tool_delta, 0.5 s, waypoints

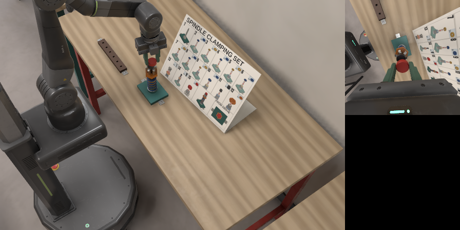R -84 1179 1036, 0 100 0, 94 0 35, 35. Base. Camera 2249, 0 83 55, 100 0 0

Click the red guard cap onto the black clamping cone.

R507499503500500500485 B500500500
